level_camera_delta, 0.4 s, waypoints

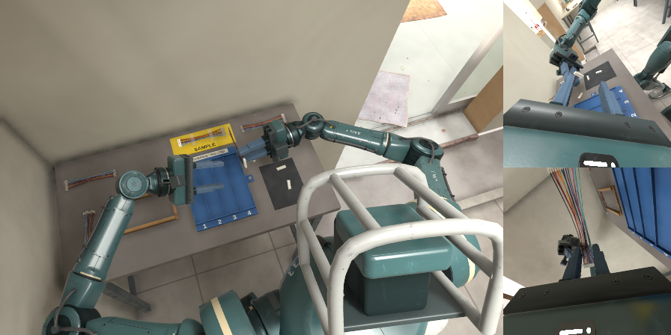R -16 864 489, -91 5 -42, 16 96 -24, 21. L -77 818 405, 87 38 31, -1 65 -76, 46. Base. Camera 1812, 1 89 46, 100 -1 0

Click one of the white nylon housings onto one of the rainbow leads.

R496506508579477502479 L478502477491501527500 B500500500
